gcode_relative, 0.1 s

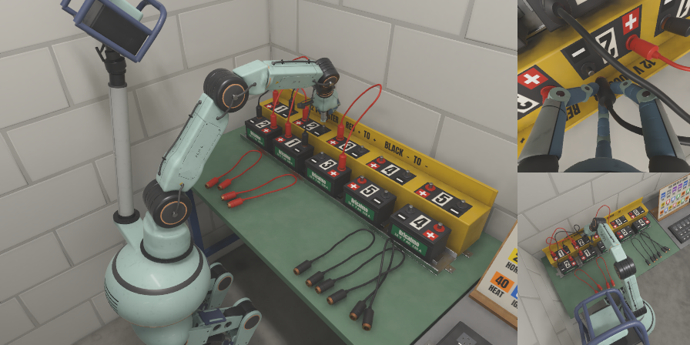R 642 20 208, 40 33 -86, 68 52 52, 19, tips 0 -16 146, 16 10 146, -14 8 145. Base. Camera -324 -903 949, 46 65 -61, 79 -61 -5

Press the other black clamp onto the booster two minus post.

G91 G1 X0.0 Y0.0 Z0.0 A-1.3 B2.1 C0.0 S3.7
